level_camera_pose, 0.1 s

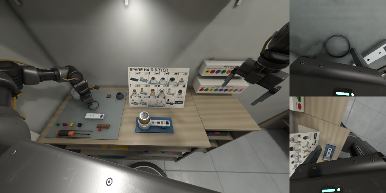R 396 302 281, 0 100 0, 52 0 -86, 110. L -402 620 449, 0 100 0, 46 0 -89, 92. Base. Camera 643, 0 76 65, 100 0 0
R599575320500600500552500414110 L400655362500600500546500411092 B500500500

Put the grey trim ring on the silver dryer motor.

L399655362500600500546500411076
